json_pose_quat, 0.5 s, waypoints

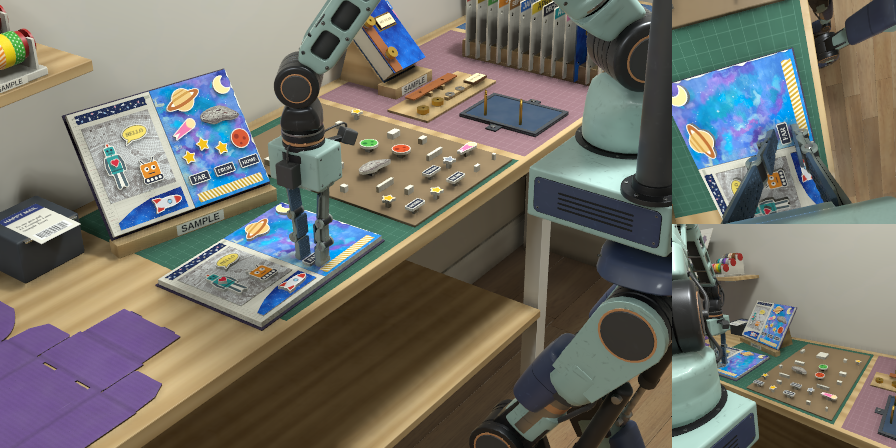R 377 336 34, -1 -1 -100, -100 -4 1, 26. Base. Camera -633 1444 917, 57 -66 -49, -77 -63 -4
{"arm": {"position": [0.377, 0.336, 0.034], "rotation": [0.006, 0.721, -0.693, -0.001], "gripper": 0.026}, "base": [0.000, 0.000, 0.000]}

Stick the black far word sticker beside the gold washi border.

{"arm": {"position": [0.377, 0.336, 0.043], "rotation": [0.006, 0.720, -0.694, -0.001], "gripper": 0.021}}
